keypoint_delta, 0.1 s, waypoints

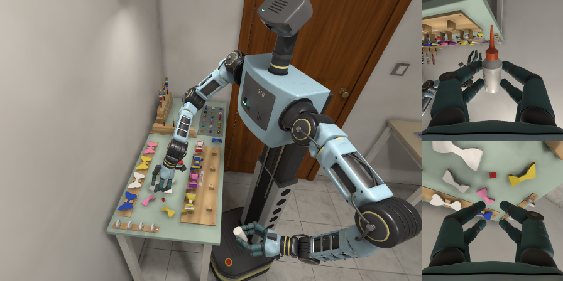R -178 847 656, -37 91 -17, 43 1 -90, 23, tips 19 -19 131, 19 20 131, -19 20 131, -19 -20 131. L 168 795 405, -89 31 33, -34 0 -94, 27, tips 19 21 131, 19 -23 131, -19 -22 131, -19 21 131. Base. Camera 963, 4 65 76, 100 -7 0

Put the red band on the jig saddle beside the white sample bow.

R502591498501500505497499503t500500500i500500500m500500500r500500500 L500501500504498513495498487t500495499i500507498m500507499r500494499 B500500501
